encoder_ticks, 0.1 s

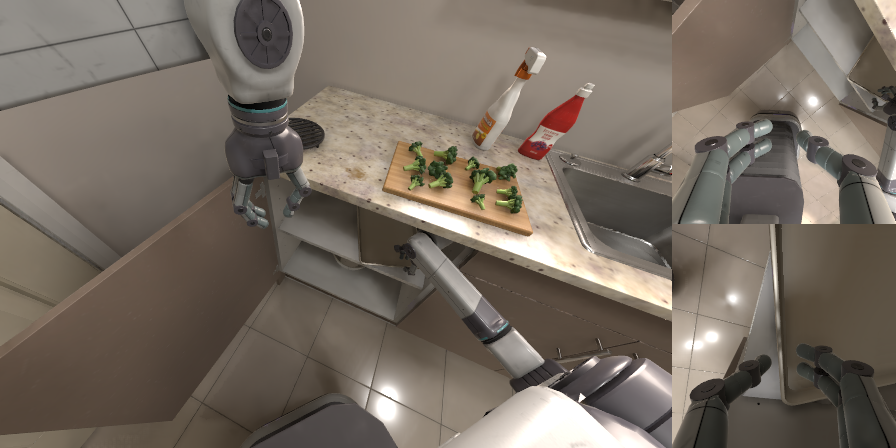R joints 2 37 4 108 30 -83 32, 490 -516 54, 18 -9 -98, 89 -40 20, 27, tips 0 -22 145, 12 21 147, -12 21 147. L joints 122 12 -85 87 -75 99 -14, 484 -68 482, 0 0 -100, 0 -100 0, 26, tips 0 22 146, 12 -21 147, -12 -21 147. Torso joints 136. Camera 228 -37 760, 56 -32 -77, -38 -92 11
2066,2466,2091,3281,2389,1105,2417,27,0,-22,145,12,21,147,-12,21,147,3433,2185,1082,3033,1193,3175,1893,26,0,22,146,12,-21,147,-12,-21,147,136

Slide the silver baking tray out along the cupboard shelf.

2094,2476,2092,3255,2423,1077,2407,26,0,-22,146,12,21,147,-12,21,147,3433,2185,1082,3034,1193,3175,1894,26,0,22,146,12,-21,147,-12,-21,147,136
